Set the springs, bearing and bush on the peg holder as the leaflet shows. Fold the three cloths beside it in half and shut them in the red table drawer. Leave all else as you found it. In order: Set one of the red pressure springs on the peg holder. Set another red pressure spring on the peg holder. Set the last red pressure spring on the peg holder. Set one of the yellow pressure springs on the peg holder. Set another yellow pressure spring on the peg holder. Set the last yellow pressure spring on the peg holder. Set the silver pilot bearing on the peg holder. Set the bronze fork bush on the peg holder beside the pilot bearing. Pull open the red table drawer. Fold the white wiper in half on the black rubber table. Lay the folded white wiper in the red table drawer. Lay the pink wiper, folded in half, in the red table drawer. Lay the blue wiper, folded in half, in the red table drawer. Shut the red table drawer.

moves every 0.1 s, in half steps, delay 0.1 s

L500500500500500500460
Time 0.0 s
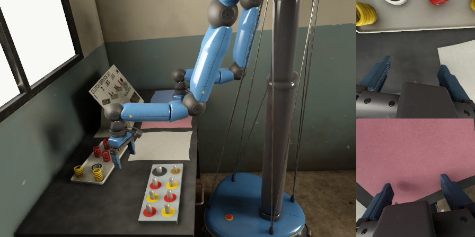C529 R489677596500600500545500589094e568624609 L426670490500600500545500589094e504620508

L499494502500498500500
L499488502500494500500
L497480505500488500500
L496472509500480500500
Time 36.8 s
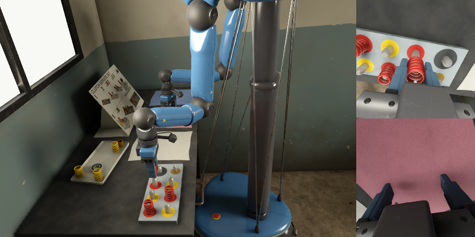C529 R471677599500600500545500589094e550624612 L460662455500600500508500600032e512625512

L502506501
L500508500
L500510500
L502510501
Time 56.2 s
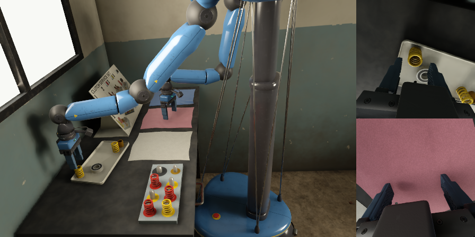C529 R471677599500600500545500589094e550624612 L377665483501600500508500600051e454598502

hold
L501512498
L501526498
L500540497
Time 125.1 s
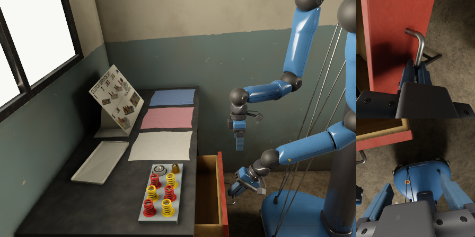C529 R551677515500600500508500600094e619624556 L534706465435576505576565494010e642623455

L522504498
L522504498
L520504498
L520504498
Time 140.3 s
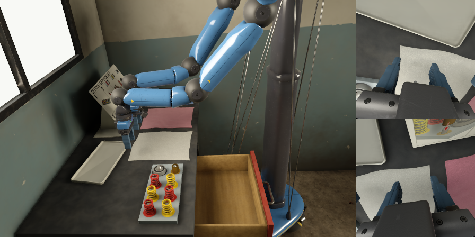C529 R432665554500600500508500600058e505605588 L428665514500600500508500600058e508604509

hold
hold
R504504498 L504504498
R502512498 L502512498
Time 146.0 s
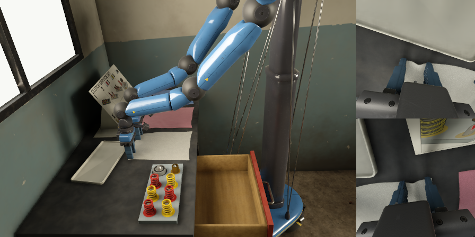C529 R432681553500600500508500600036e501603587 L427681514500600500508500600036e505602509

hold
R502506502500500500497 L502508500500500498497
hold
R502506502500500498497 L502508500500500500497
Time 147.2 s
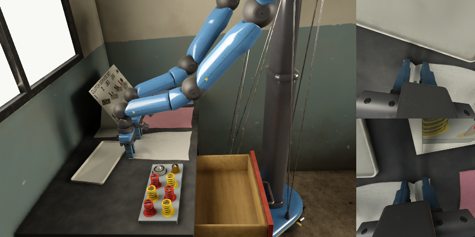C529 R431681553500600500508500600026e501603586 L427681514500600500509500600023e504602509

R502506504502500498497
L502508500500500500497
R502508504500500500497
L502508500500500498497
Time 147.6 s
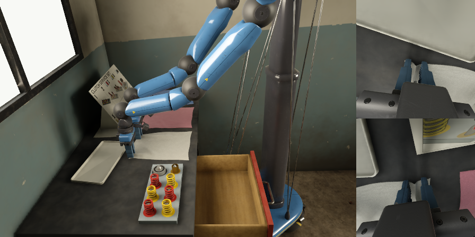C529 R431681553500600500508500600022e501603586 L427681514499600500508500600018e505602509

R501506506502500498497
L502508498498500500497
hold
R501508506
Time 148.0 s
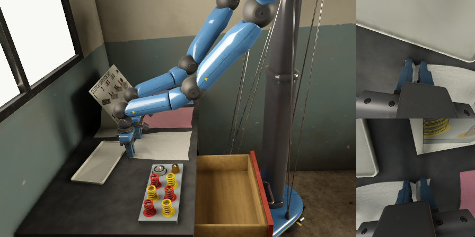C529 R431681553500600499508501600019e501603587 L427681514500600500508500600015e505602509

L502506496500500500497
R502508504 L502506498
L500508496498500498497
L502508498
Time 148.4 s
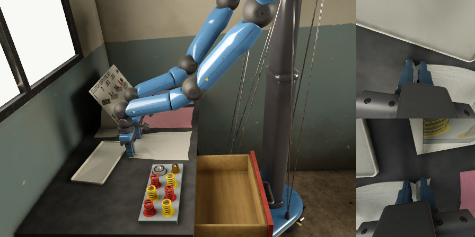C529 R431681553500600499508501600019e501603586 L427681514499600501508500600013e505603509

R502506504
R502508502 L502506496500500500497
R500508502502500500497 L502508498
hold
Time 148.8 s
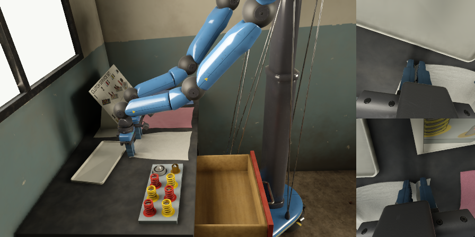C529 R431681552500600500508500600019e501603586 L427681515500600501508499600009e505602509

hold
R502508502 L502508496498500498497
R502506502500502498497 L502508498498500498508
R502508502 L500508496498500500497
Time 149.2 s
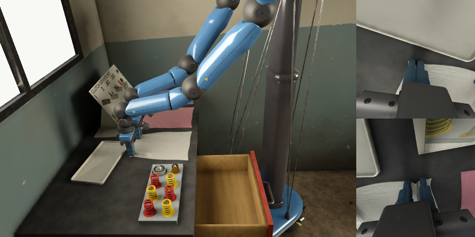C529 R431681552499600500508501600017e501602586 L428681515500600501508499600004e505602509

hold
R502508504502498500497 L502508496498500500497
R502508502
L502508496
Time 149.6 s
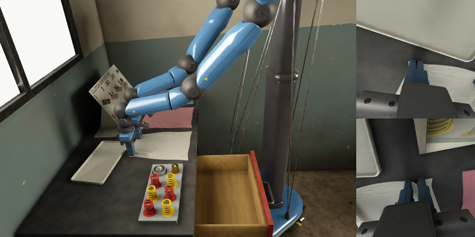C529 R431681552499600499508501600014e501602586 L427681515500600500508500600002e505602510

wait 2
R502508502 L502508498
hold
R502508504502500498497
hold
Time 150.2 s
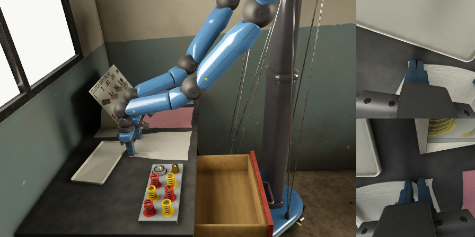C529 R431681551499600499508501600014e501602586 L428681515500600500508500600002e505602510

hold
hold
hold
R502508504502500500497
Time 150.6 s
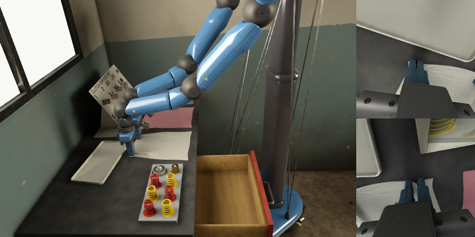C529 R431681551500600499508501600012e501602586 L427681515500600500508500600002e505602510

hold
hold
R501508506502500498495
R501508506502500498495
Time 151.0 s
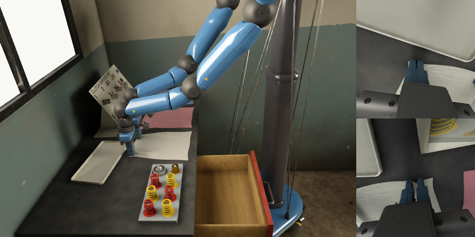C529 R431681551499600499508501600004e501602586 L428681516500600500508500600003e505602510

hold
hold
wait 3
R503502510502500500500 L505502494
R507494509502500502500 L507494495500500502500
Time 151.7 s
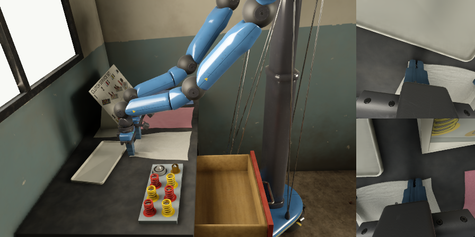C529 R431681551499600499508501600003e501602585 L428681516500600501508499600003e505602510

R509482507504500504500 L509482495500500504500
R514472503506500505500 L513470493497500506500
R520466502503500506500 L519464492497500510500
R522462500503500510500 L523462492499500510500
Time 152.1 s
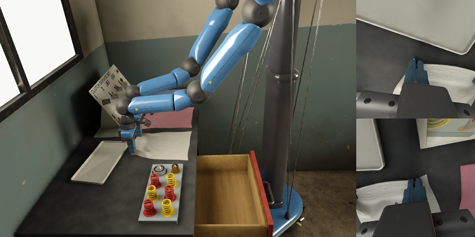C529 R433676550496600499508501600003e505606587 L430676516496600501508499600002e510607509

R526464500503500510500 L527462492499500510500
R530466501503500510500 L529464493499500512500
R532466501503500510500 L533466493499500512500
R534468501503500510500 L533468491499500512500
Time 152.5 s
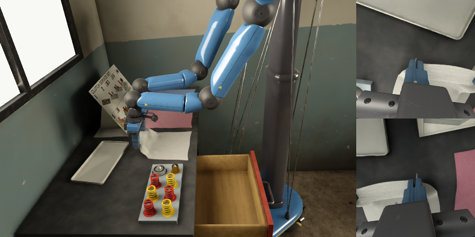C529 R439668550487599500508501600003e514612589 L435668515487599502509499600002e521614508

R536470501503500512500 L535470491499500510500
R536472501503500512500 L537472491499498510500
R538476499503502510500 L537476491499498512500
R540480500503502510500 L539478492499500512500
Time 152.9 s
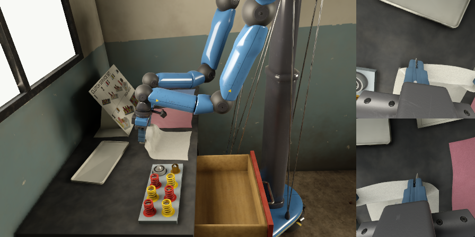C529 R446661549478598500508501600003e524617592 L443662514479598502508500600002e532619508

R542484500503500510500 L541482490499500510500
R544486500503500510500 L543486490499500510500
R544488500503500508500 L545488492499500510500
R544490500503500508500 L545488492501500510500
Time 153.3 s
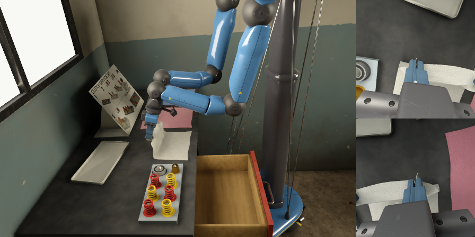C529 R455658548471596501508501600003e532621595 L452658513471596503509500600002e544623507

R544494500503500510500 L543492490501500510500
R546500500503500510500 L543498490499498510500
R546504500503502510500 L543502492499498510500
R544506500503502510500 L545506492499500510500
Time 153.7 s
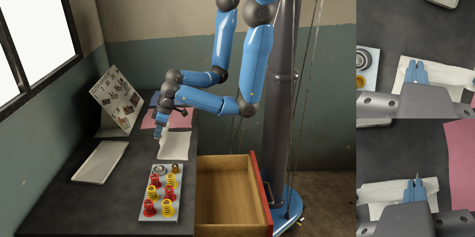C529 R465657547463593502508501600003e541623599 L461657512464593504508499600002e558625506

R544510500503500510500 L543510490499500512500
R544514498503500510500 L543512490499500512500
R542518500503500510500 L543516492499500510500
R542520500503500510500 L541518492499498510500
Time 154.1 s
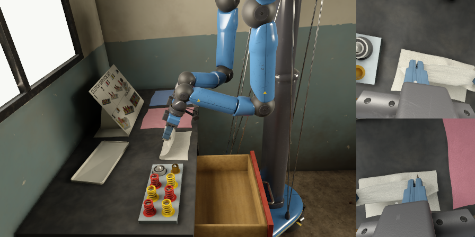C529 R474659546456590503508501600003e548625604 L471659511456590505509499600002e573625505

R540522500503502510500 L539522492499498510500
R536526499501502510500 L537526491499500510500
R534532501501500508500 L535530491499500510500
R532534501503500508500 L531532493499498510500
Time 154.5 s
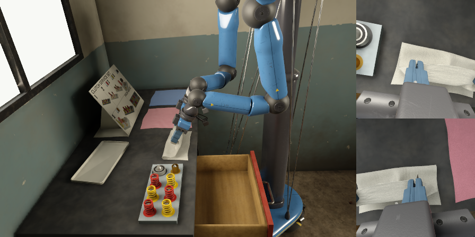C529 R482664545449586503508501600003e553625609 L479664510450586505509499600002e587623504

R528530503503500506500 L527528494499500508500
R522524502501500506500 L521524494497500506500
R514518503 L514516495498500504500
R510512505502502502500 L511510495500500504500
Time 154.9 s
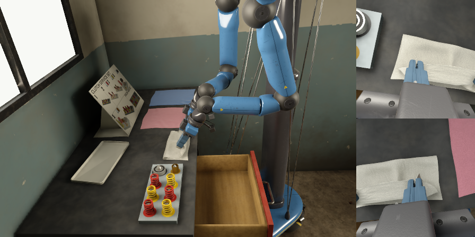C529 R488670544445583503508501600003e556625613 L484670510445584505508500600002e596620504

R506506505 L504506496
hold
L500500496
hold
L500498496
R497496506 L496494498
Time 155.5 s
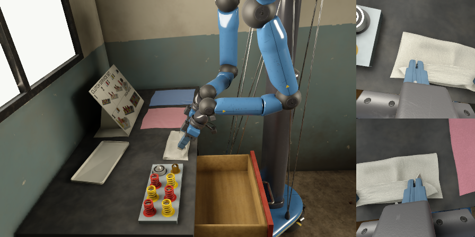C529 R488671544444583504508501600003e556625614 L485671510444583506509499600002e598619504

R493490505 L492490497
R488484505 L488482497
R482478504 L484476499498498500500
R477470506 L478470498
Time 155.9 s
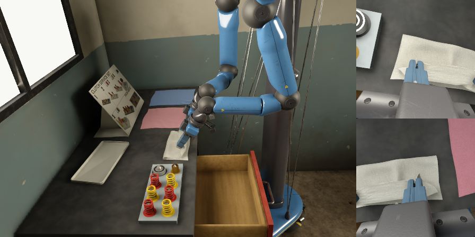C529 R487669544444583504508501600003e556625613 L484669510444583506509499600002e596620504

R475466506 L474466500
R473468506 L472464499498500500500
R471470505 L472466499
R467472505 L468470501
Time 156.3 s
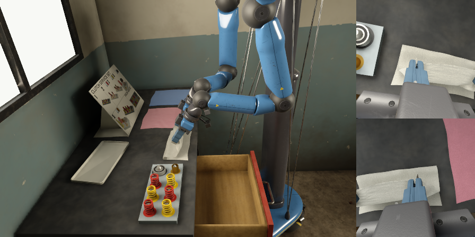C529 R481662544444583504508501600003e554625610 L478662510444583505508499600002e591622504

R465474507 L466474501
R461476507502500500500 L464478501
R461480507 L460480500
R461482507 L458480500
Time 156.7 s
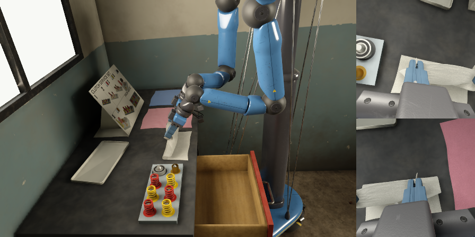C529 R474656545444583504508501600003e551625607 L471656511444583505508500600002e582624504

R459482506 L460482500
R461486507 L462484501
R465488505 L464488501
R473494506 L474494500
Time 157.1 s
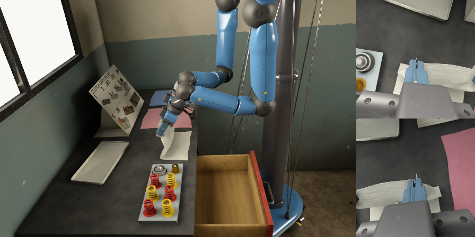C529 R465653546444583504508501600003e547624603 L462653512444583505508500600002e572625505

R484502505 L484502499
R498514504502500502500 L496514498
R508524503 L508524497498500502500
R516532501502500502500 L516530495500500504500
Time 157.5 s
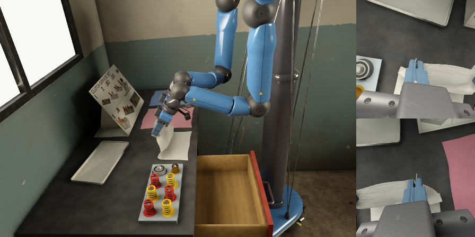C529 R461654546444583504508500600003e546624602 L458654512444583505508500600002e568625505

R522534500502502502500 L522534496500498504500
R526536500502502502500 L525534494
R526536502502500502500 L527534494498500502500
R528534501500500504500 L527532494500500504500
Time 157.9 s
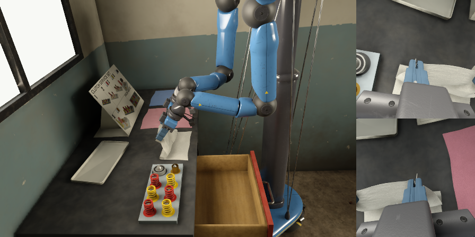C529 R465661546442582505508500600003e549625604 L463661511442582505508500600002e575625505

R532532501 L531532495
R534528501502500502500 L535528495500500502500
R536526501502500502500 L535526495498500504500
R536526501502500502500 L535526495
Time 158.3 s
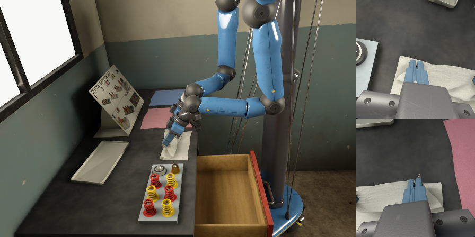C529 R472668545441580505508500600003e552625608 L469667511441580505508500600002e584623504

R534526501502500502500 L535526495500500502500
R532524501 L531520495
R526518500 L527516494500498502500
R518512502 L518512496
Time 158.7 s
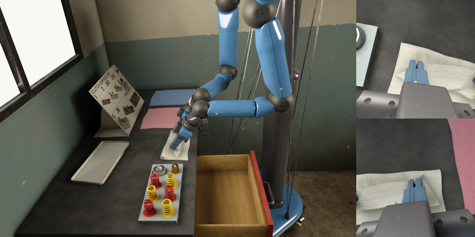C529 R479673545439579505508500600003e555625611 L476673510439579505509500600002e592621504

R512508503502500502500 L512508497
R506506503
hold
hold
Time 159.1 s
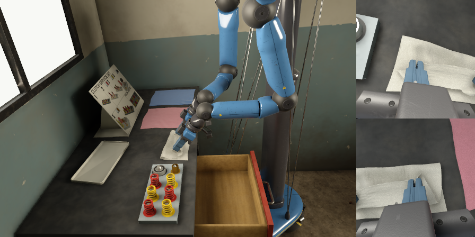C529 R482675544438578505508500600003e555625612 L479674510439579505508500600002e594620504

L500500498
hold
R498494504 L496494498
R493488505500502498500 L492488499
R488480505 L488480499498500500500
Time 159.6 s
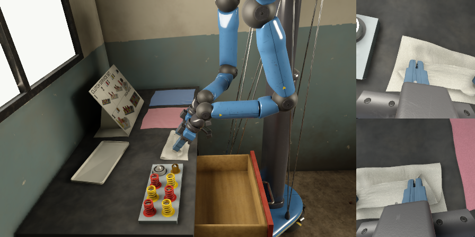C529 R481674544438579505508500600003e555625612 L479674510439579505508500600002e594621504

R481472506502500498500 L482472500498500498500
R477466506502500498500 L478466500
R475462506 L476460500498500498500
R471460505500500498500 L474460502498500498500
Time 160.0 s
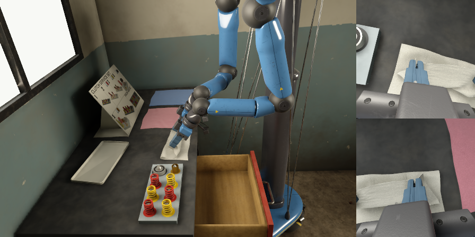C529 R478669545440579505508500600003e554625611 L475669511440580505508500600002e590622504

R471460507500500496500 L472462501
R469462507502502496500 L468464501498500498500
R465466505502502498500 L466466501498500496500
R463470505500500496500 L464470501
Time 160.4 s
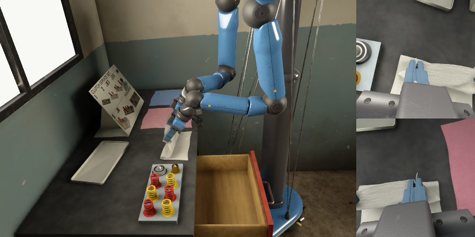C529 R471660546441581505508500600003e552625607 L469660511441580505509500600002e583624504

R461472507500500496500 L462472501500498496500
R461474507500500496500 L462474503499498494500
R459476506502502496500 L460476502499500494500
R457478506502502496500 L458478502498500496500
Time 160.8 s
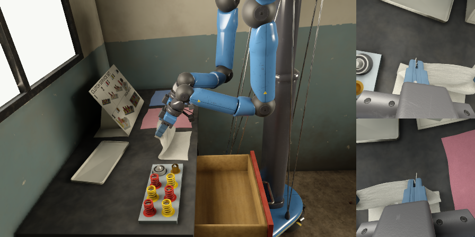C529 R463654546444582504508500600003e547624603 L461654512444582504508500600002e571625505

R457480506500500496500 L458480500498500496500
R461482505500500496500 L464482501
R469484505500500496500 L472484499498500498500
R480488504 L480488500498500498500
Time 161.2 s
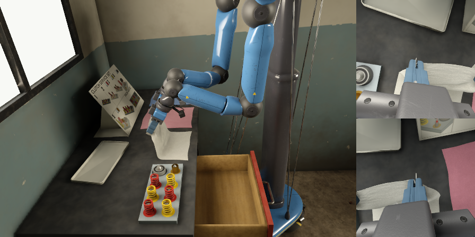C529 R454650547446584504508500600003e540623598 L452650513446584505508500600002e560625506

R490494503 L488494499
R496498504 L494496497
hold
hold
